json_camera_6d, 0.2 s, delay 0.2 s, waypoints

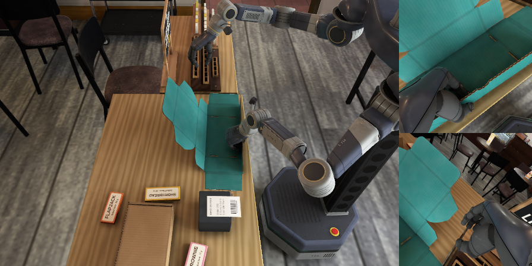R 9 -301 1337, 3 75 67, -97 19 -17, 29, tips 15 25 124, 21 69 125, 4 69 125, -13 70 121, -28 72 109. L 169 34 1312, 32 45 83, 94 -4 -34, 0, tips 15 -32 124, 21 -45 124, 5 -44 124, -11 -41 118, -27 -49 109. Base. Camera 1843, 0 -65 -76
{"right": {"position": [0.009, -0.301, 1.337], "rotation": [0.250, 0.639, -0.728, -0.968, 0.190, -0.166], "gripper": 0.029, "thumb": [0.015, 0.025, 0.124], "index": [0.021, 0.069, 0.125], "middle": [0.004, 0.069, 0.125], "ring": [-0.013, 0.070, 0.121], "little": [-0.028, 0.072, 0.109]}, "left": {"position": [0.169, 0.034, 1.312], "rotation": [0.118, -0.890, 0.440, 0.941, -0.042, -0.337], "gripper": 0.000, "thumb": [0.015, -0.032, 0.124], "index": [0.021, -0.045, 0.124], "middle": [0.005, -0.044, 0.124], "ring": [-0.011, -0.041, 0.118], "little": [-0.027, -0.049, 0.109]}, "base": [0.000, 0.000, 0.000]}

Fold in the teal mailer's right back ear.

{"right": {"position": [0.009, -0.276, 1.382], "rotation": [0.359, 0.603, -0.712, -0.931, 0.280, -0.233], "gripper": 0.030, "thumb": [0.015, 0.024, 0.125], "index": [0.021, 0.069, 0.125], "middle": [0.004, 0.070, 0.125], "ring": [-0.013, 0.070, 0.121], "little": [-0.028, 0.073, 0.109]}, "left": {"position": [0.171, 0.038, 1.317], "rotation": [0.124, -0.890, 0.438, 0.946, -0.027, -0.322], "gripper": 0.000, "thumb": [0.017, -0.068, 0.106], "index": [0.018, -0.028, 0.114], "middle": [0.005, -0.035, 0.119], "ring": [-0.011, -0.039, 0.117], "little": [-0.027, -0.050, 0.109]}, "base": [0.000, 0.000, 0.000]}
